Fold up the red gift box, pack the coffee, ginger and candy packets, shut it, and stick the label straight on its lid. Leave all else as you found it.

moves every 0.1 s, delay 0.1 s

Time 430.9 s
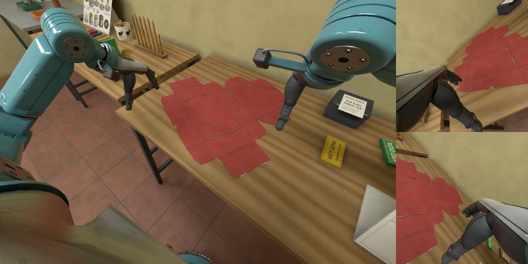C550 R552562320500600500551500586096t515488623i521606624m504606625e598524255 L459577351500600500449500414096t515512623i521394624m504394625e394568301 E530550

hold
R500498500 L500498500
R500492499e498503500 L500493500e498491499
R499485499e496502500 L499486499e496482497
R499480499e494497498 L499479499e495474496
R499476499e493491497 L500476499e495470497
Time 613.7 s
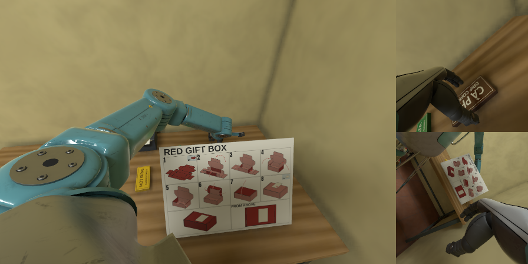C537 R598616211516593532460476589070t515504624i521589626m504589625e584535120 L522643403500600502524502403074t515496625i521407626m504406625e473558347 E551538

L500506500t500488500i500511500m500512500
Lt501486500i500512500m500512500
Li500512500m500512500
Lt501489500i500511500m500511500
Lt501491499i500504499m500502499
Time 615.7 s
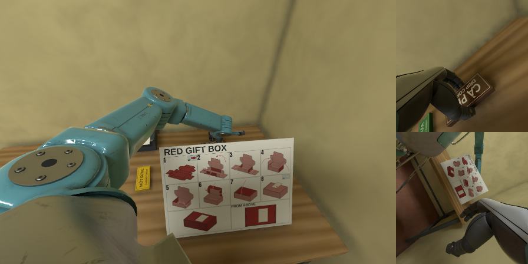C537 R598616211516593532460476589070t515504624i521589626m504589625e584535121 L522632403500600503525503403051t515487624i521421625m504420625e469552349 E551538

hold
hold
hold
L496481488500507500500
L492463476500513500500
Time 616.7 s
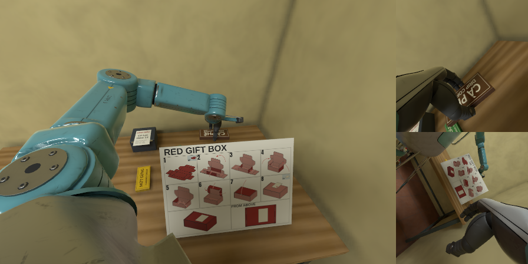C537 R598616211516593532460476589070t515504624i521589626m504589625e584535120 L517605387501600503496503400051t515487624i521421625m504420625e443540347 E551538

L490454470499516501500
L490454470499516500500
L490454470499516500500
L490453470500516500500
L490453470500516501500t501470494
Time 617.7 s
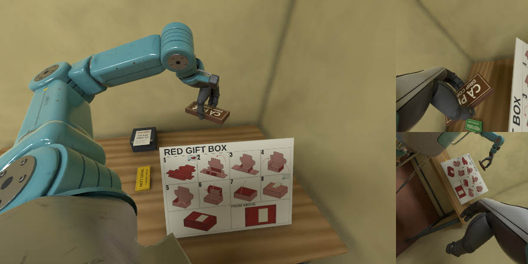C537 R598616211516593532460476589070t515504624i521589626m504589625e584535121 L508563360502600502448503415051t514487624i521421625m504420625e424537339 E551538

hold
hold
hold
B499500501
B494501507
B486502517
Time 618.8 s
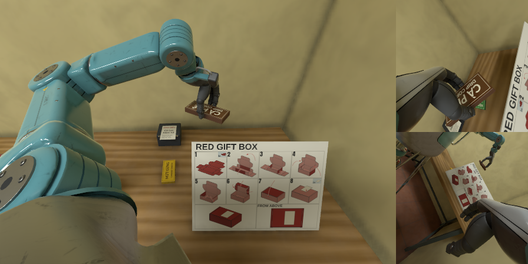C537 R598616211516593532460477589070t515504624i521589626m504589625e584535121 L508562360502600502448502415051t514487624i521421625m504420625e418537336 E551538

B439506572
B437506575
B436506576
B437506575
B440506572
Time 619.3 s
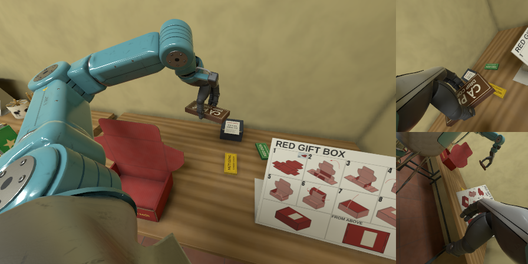C537 R598616211516593532460477589070t515504624i521589626m504589625e584535120 L508562360502600502448503415051t514487624i521421625m504420625e424537339 E551538

B444506567
Lt504469494 B450506561
B457505552
L501500500 B465504542
B475503530
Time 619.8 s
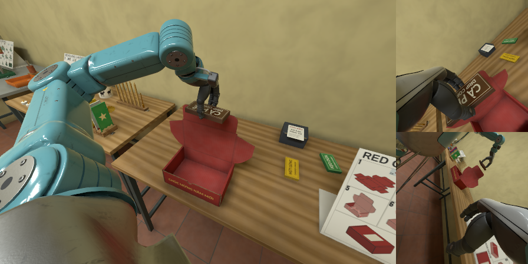C537 R598616211517593532460477589070t515504624i521589626m504589625e585535121 L508562360502600502448503415051t515487625i521421625m504420625e424537339 E551538

L502500500500500501500 B485502519
hold
hold
hold
hold
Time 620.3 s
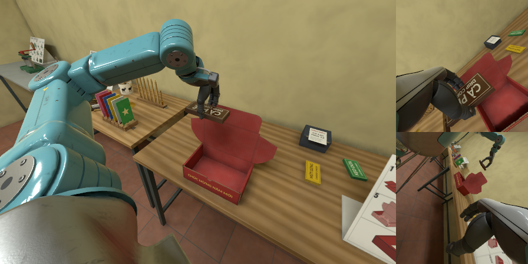C537 R597616211516593532460476589070t515504624i521589626m504589625e584535120 L508562360501600502448502415051t515487625i522421625m504420625e424536339 E551538

hold
L506520501
L512542502t502470493
L514552502
L514551501
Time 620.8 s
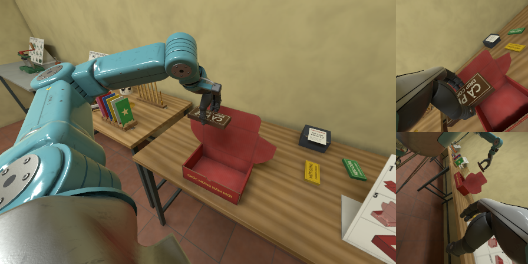C537 R598616211516593532460476589070t515504624i521589626m504589625e584535121 L511573360501600502448502415051t515487625i522421625m504420625e425538340 E551538

L514551501
L514551502
L514551502
L514551502
L514551502e524508509
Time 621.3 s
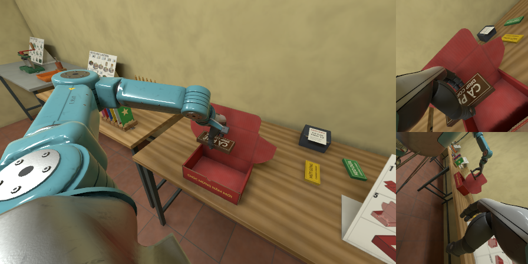C537 R598616211516593532460477589070t515504624i521589626m504589625e584535121 L518600361501600502448502415051t515486625i522420625m504420625e433542344 E551538

L513547501501500500500e525507509
L509530501
hold
L500501500
hold
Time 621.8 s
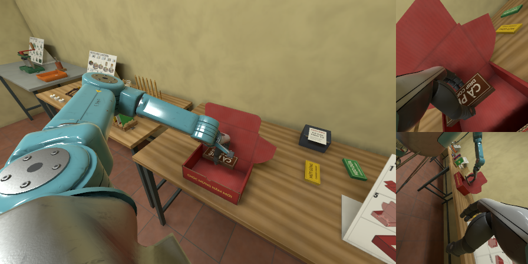C537 R598616211516593532460476589070t515504624i521589626m504589625e584535121 L523616362501600502448503415051t515486625i522420625m504420625e440544346 E551538

L500500500
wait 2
L501499500
hold
L501499501
hold
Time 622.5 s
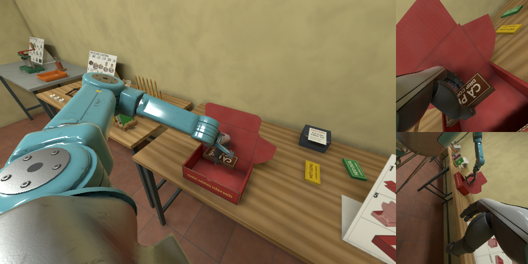C537 R598616211516593532460476589070t515504624i521589626m504589625e584535121 L523616362501600502448503415051t515486625i522420625m504420625e440544346 E551538

Lt501470493i499520496
hold
L500508501
L498523503
L498536503
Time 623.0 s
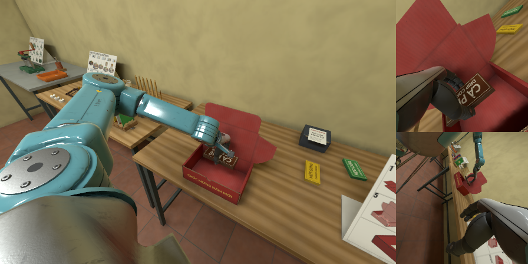C537 R598616211516593532460476589070t515504624i521589626m504589625e584535121 L523620362501600502448503415051t514487624i521421625m504420625e441545347 E551538

L498540502
L500539500
L500536500e514512502
L500531500e511511501
L500523500e509507501
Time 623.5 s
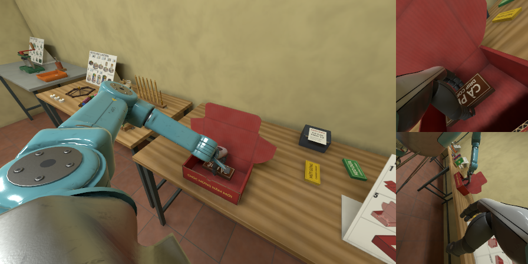C537 R598616211516593532460476589070t515504624i521589626m504589625e584535121 L523638363501600502448502415051t514487624i521421625m504420625e448552347 E551538

L499515499
hold
hold
L500501500500501500500
hold
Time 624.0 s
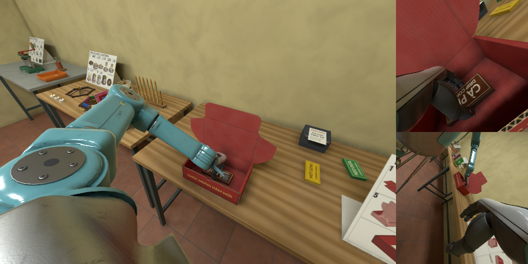C537 R598616211516593532460476589070t515504624i521589626m504589625e584535121 L523643363501600502448503415051t514487624i521421625m504420625e449553348 E551538

L499500501500500500500
Lt502477496i499515498m500508499
L500500500t500492500i500505500m500503500
Lt500501500i500499500m500499500
Lt500501500i500499500m500499500
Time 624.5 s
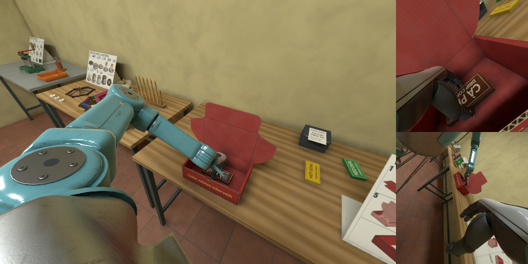C537 R598616211516593532460476589070t515504624i521589626m504589625e584535121 L522643363501600502448502415054t514488625i521420626m504419626e449553348 E551538

Lt500501500i500498500m500498500
Lt500502500i500498500m500498500
Lt500506500i500495500m500495500
Lt501507500i500494500m500494500
Li500496500m500497500
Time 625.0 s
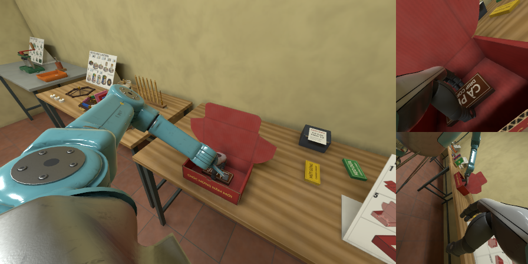C537 R598616211516593532460476589070t515504624i521589626m504589625e584535121 L522643363501600502448502415064t514493625i521414626m504414626e449553348 E551538

Lt501502500i500499500
Lt501499500
Lt500498500
L500498500
L500491500t500498500
L500481501
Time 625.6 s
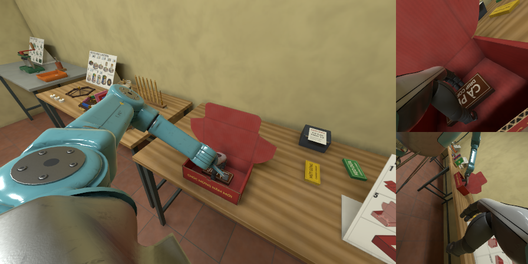C537 R598616211516593532460476589070t515504624i521589626m504589625e584535120 L522640363501600502448502415066t515494625i521413626m504413626e448553348 E551538

L500466501
L501455500
L500449500
L500452500
L500470500
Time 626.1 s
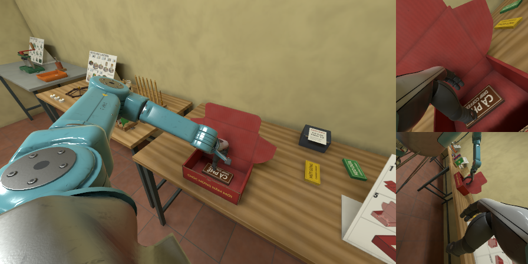C537 R598616211516593532460476589070t515504624i521589626m504589625e584535121 L523618363501600502448503415065t515493625i521413626m504413626e440546346 E551538

L500489500
L500499500
hold
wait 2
L494479499500511500500t500503500i500497500m500497500
L488458499500522500500t500509500i500491500m500491500
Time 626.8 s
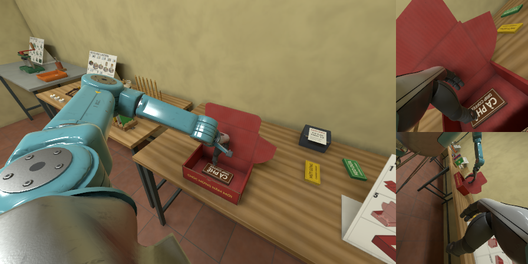C537 R597616211516593532460476589070t515504624i521589626m504589625e584535120 L522614362501600502443502418066t515494625i521413626m504413626e436544345 E551538

L485447498500527500500t500514500i500486500m500486500
L485447498500527500500t500514499i500488499m500487499
L486448498500527500500i500493499
L486448498499528500500
L486447499499528500500
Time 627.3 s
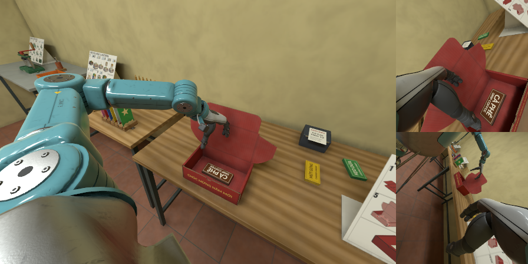C537 R598616211516593532460476589070t515504624i521589626m504589625e584535121 L515589362502600502414503450096t515509624i521398625m504398625e420541337 E551538

L486447499499527500500
L486447498500527500500
L487451498500526500500
L491468498499517500500
L497488499499507501500
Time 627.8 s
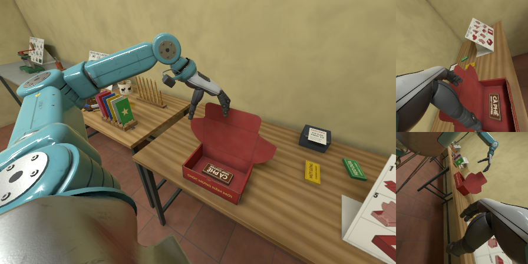C537 R598616211516593532460476589070t515504624i521589626m504589625e584535121 L508563361503600501400503494096t515510624i521397625m504397625e420539336 E551538

hold
hold
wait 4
L500501500
hold
hold
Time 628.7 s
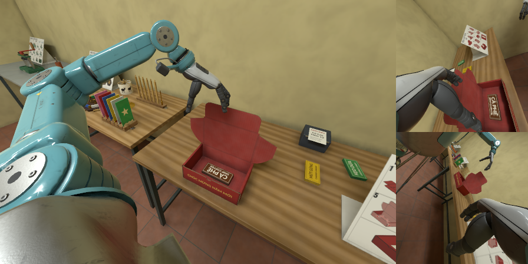C537 R598616211516593532460476589070t515504624i521589626m504589625e584535121 L507562360502600500400502497096t515510624i521397625m504397625e420539337 E551538

hold
B503500496
B510502487
L501500501 B520505473
B530507459
B538508447
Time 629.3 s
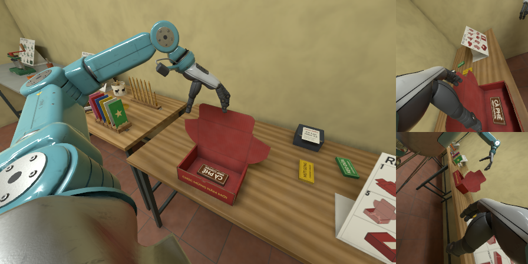C537 R598616211517593532460476589070t515504624i521589626m504589625e584535121 L508562361502600500400503497096t515510624i521397625m504397625e424539340 E551538

B545509438
B550510431
B552510428
B552510428
B550510430
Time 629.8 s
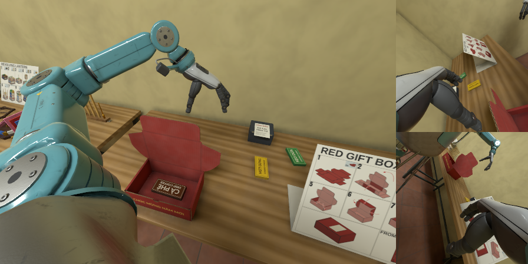C537 R598616211516593532460477589070t515504624i521589626m504589625e583535120 L507562361502600500400502497096t515510624i521397625m504397625e426539341 E551538

B546509435
B540508444
B532507455
B523505467
B513503481
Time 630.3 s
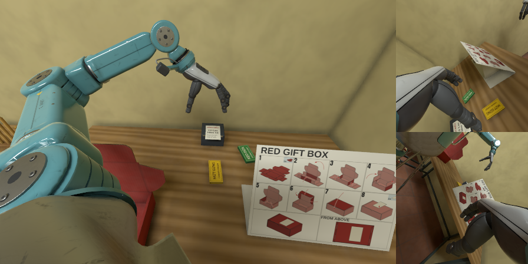C537 R597616211516593532460476589070t515504624i521589626m504589625e584535120 L507562361502600500400502497096t515510624i521397625m504397625e420539336 E551538

hold
hold
hold
hold
hold
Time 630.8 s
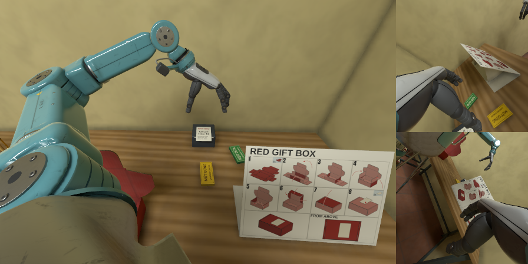C537 R598616211516593532460476589070t515504624i521589626m504589625e584535121 L507562361502600500400502497096t515510624i521397625m504397625e420539337 E551538

L502525502
L503550503
L503563503
L504562503
L504561503
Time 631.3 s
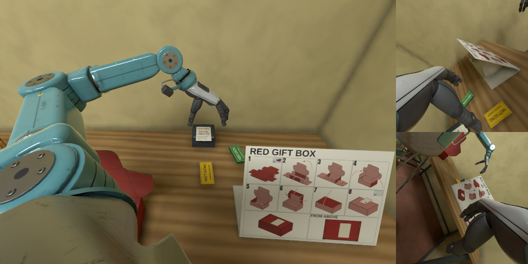C537 R598616211516593532460476589070t515504624i521589626m504589625e584535120 L509585362502600500400502497096t515510624i521397625m504397625e418541335 E551538

L504561504
L504561504
L504562504
L504562503
L503557503
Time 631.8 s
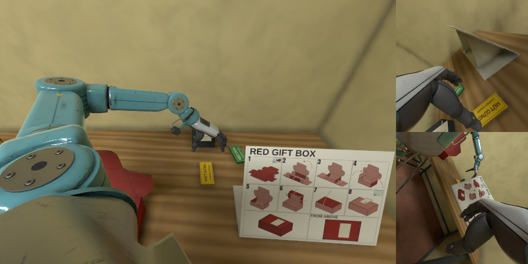C537 R598616211516593532460476589070t515504624i521589626m504589625e584535121 L511614364502600500400502497096t515510624i521397625m504397625e425544339 E551538

L502536502
L500514501
hold
L500499500
hold
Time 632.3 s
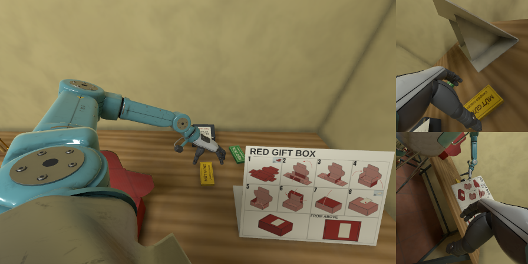C537 R598616211516593532460476589070t515504624i521589626m504589625e584535121 L511627364502600500400502497096t515510624i521397625m504397625e428546341 E551538

L500511500t500492501i500508501m500507501
L498531500t500487501i500513501m500512501e511505505
L497543500t500487500i500513500m500513500e517509507
L498539501t500490500i500511500m500511500e516510506
L498527500t500490500i500510500m500512500
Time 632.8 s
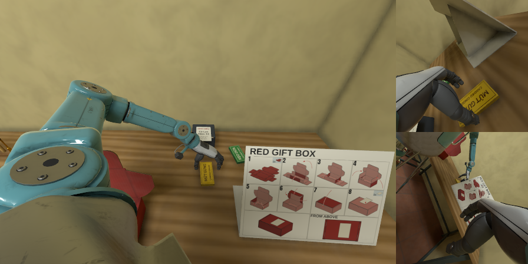C537 R598616211516593532460476589070t515504624i521589626m504589625e584535120 L511639364502600500400502497072t515497625i521410626m504409625e434550343 E551538

L499512500t500487500i500512500m500512500
Lt500488500i500511500m500512500
Li500510500m500511500
Lt500495500i500502500m500505500
Lt500494499i500503499m500501499
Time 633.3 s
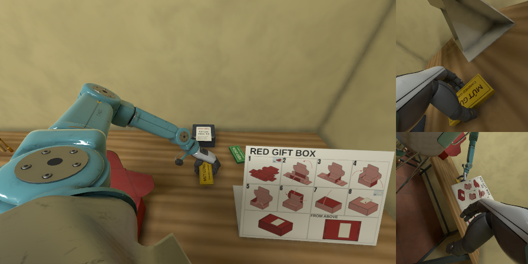C537 R598616211516593532460476589070t515504624i521589626m504589625e584535121 L510644365502600500400502497053t515492625i521424626m504424626e435551344 E551538

Lt500482498i500509498m500503498
Lt501470495i499516496m500507497
Lt501468495i499517496m500508498
Lt502467494i499518496m500510498
hold
Li500518496
hold
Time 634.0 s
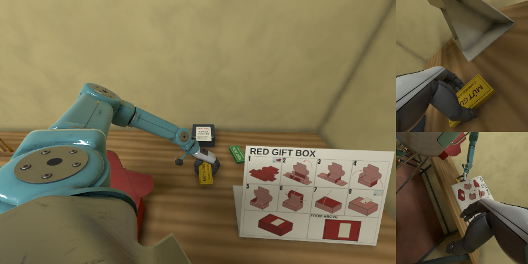C537 R598616211516593532460476589070t515504624i521589626m504589625e584535121 L510644365501600500400501497050t515491624i521426625m504425625e435551344 E551538

hold
L501501499
L501499499
L501493499
L501484499
L501473499
L500464500500500499500
L500467500
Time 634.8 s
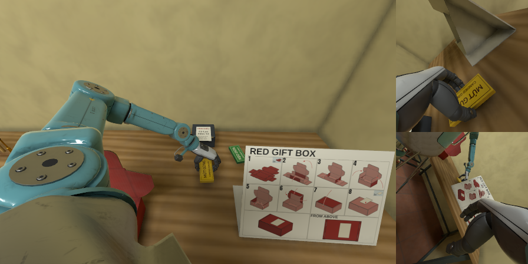C537 R597616211516593532460476589070t515504624i521589626m504589625e584535120 L511634364503600500400503497050t515490624i521426625m504425625e430547342 E551538

L500482500
hold
hold
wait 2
L499500499
hold
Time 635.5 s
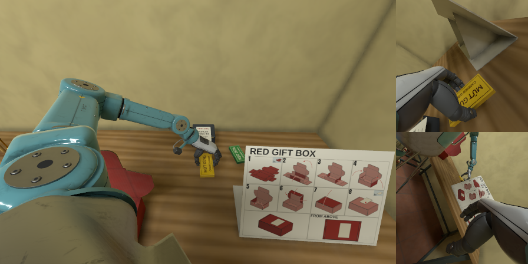C537 R597616211516593532460476589070t515504624i521589626m504589625e584535120 L510629364503600500400503497050t515490624i521426625m504425625e428546341 E551538

hold
Lt501468494
hold
hold
L493478494
L486456489
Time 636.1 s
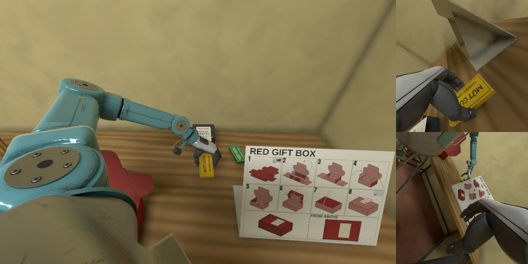C537 R597616211516593532460476589070t515504624i521589626m504589625e584535120 L508623362503600500400503497050t515490624i521426625m504425625e426545340 E551538

L483445487
L483446486
L484447486
L483447487
L483446487e481502483
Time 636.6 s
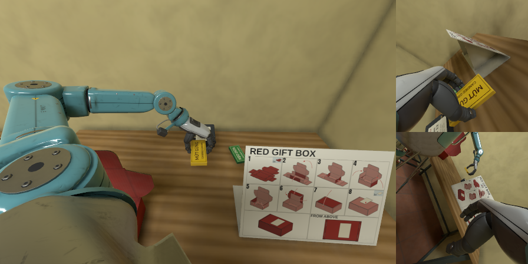C537 R598616211516593532460476589070t515504624i521589626m504589625e584535121 L500596356503600501400503497050t515490624i521426625m504425625e410542329 E551538

L484445486
L484446486
L483446486
L483446487
L485449487
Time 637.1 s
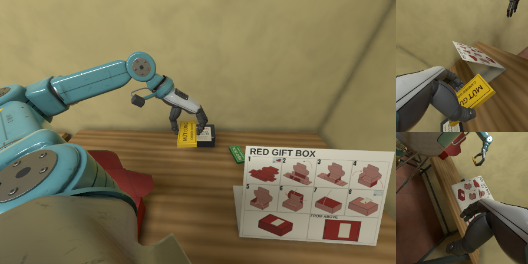C537 R598616211516593532460476589070t515504624i521589626m504589625e584535121 L491568349503600501400503497050t514490624i521426625m504425625e404543322 E551538

L490468491
L496487497
hold
hold
hold
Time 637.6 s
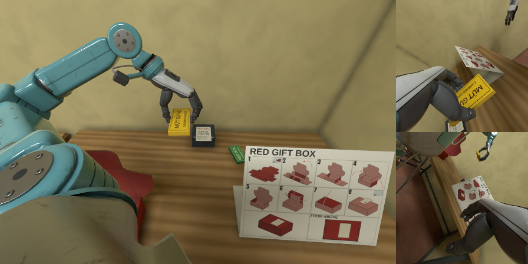C537 R598616211516593532460476589070t515504624i521589626m504589625e584535121 L489562347503600500400503497050t514490624i521426625m504425625e404543322 E551538

B498499504
B493496514
L500500499 B486493527
B479489541
B474486553
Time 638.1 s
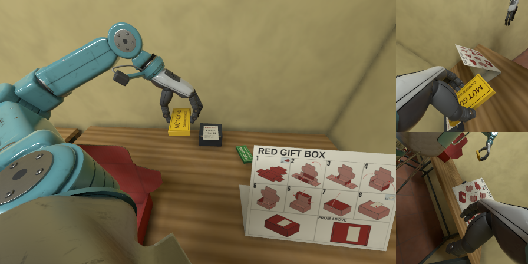C537 R598616211516593532460477589070t515504624i521589626m504589625e584535120 L489563347503600500400503497050t514490624i521426625m504425625e404543322 E551538

B470483563
B467481569
B466480572
B466480571
B467481568
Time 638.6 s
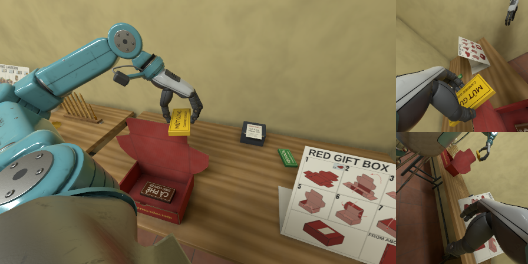C537 R598616211516593532460477589070t515504624i521589626m504589625e584535121 L490562347503600500400503497050t514490624i521426625m504425625e404543322 E551538

B470483562
B474486554
B480489543
B486493529
L501500501t503468494i499519496m501511497 B493496515
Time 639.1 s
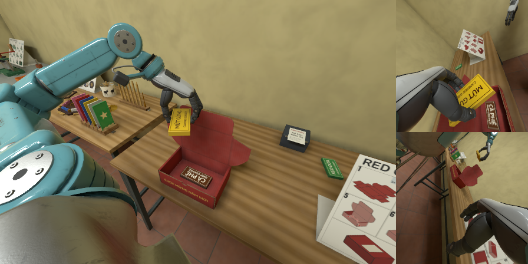C537 R598616211516593532460476589070t515504624i521589626m504589625e584535121 L490562347503600500400503497050t514490624i521426625m504425625e405543323 E551538

hold
hold
hold
hold
L500503500500498500500
